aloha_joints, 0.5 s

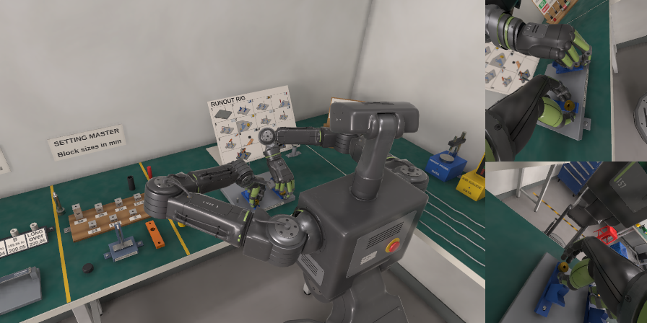R joints 85 16 -88 77 118 -108 -117, 407 -63 50, 0 0 -100, -100 -5 0, 27, tips 15 27 124, 23 69 125, 6 69 125, -10 40 66, -21 39 59. L joints 100 44 -109 122 72 -43 30, 410 58 49, 0 0 -100, -56 83 0, 30, tips 15 -24 125, 24 -69 125, 7 -70 125, -10 -41 66, -22 -39 60. Torso joints 370. Base. Camera -386 585 882, 71 -42 -57, -49 -87 2
[1.744, 0.768, -1.894, 2.130, 1.250, -0.744, 0.532, 0.31, 0.015, -0.024, 0.125, 0.024, -0.069, 0.125, 0.007, -0.070, 0.125, -0.010, -0.041, 0.066, -0.022, -0.039, 0.060, 1.482, 0.281, -1.538, 1.340, 2.054, -1.889, -2.038, 0.29, 0.015, 0.027, 0.124, 0.023, 0.069, 0.125, 0.006, 0.069, 0.125, -0.010, 0.040, 0.066, -0.021, 0.039, 0.059, 0.370, 0.000, 0.000, 0.000]

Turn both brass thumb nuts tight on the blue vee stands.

[1.743, 0.766, -1.893, 2.129, 1.248, -0.744, 0.534, 0.21, 0.015, -0.029, 0.125, 0.024, -0.065, 0.125, 0.007, -0.065, 0.125, -0.010, -0.041, 0.066, -0.021, -0.039, 0.060, 1.479, 0.280, -1.538, 1.332, 2.052, -1.887, -2.039, 0.21, 0.014, 0.030, 0.124, 0.023, 0.064, 0.125, 0.006, 0.065, 0.125, -0.010, 0.040, 0.066, -0.021, 0.039, 0.059, 0.370, 0.000, 0.000, 0.000]
